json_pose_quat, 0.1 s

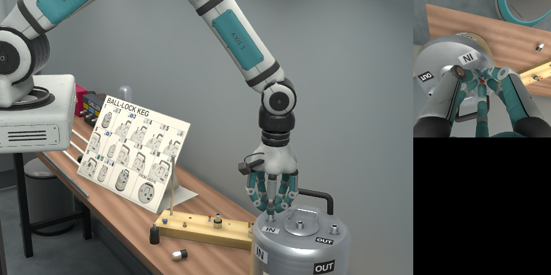R 592 -129 274, 0 0 -100, 32 95 0, 19, tips 0 -18 146, 17 -5 146, 11 14 146, -10 14 147, -16 -5 147. Base. Camera 252 -1190 859, 17 92 -36, 99 -17 2
{"arm": {"position": [0.592, -0.129, 0.274], "rotation": [0.000, 0.164, 0.986, 0.000], "gripper": 0.019, "thumb": [0.000, -0.018, 0.146], "index": [0.017, -0.005, 0.146], "middle": [0.011, 0.014, 0.146], "ring": [-0.010, 0.014, 0.147], "little": [-0.016, -0.005, 0.147]}, "base": [0.000, 0.000, 0.000]}

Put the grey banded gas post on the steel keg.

{"arm": {"position": [0.592, -0.127, 0.295], "rotation": [0.004, 0.134, 0.991, 0.001], "gripper": 0.022, "thumb": [0.000, -0.020, 0.146], "index": [0.019, -0.006, 0.146], "middle": [0.012, 0.016, 0.146], "ring": [-0.011, 0.016, 0.147], "little": [-0.018, -0.006, 0.147]}}
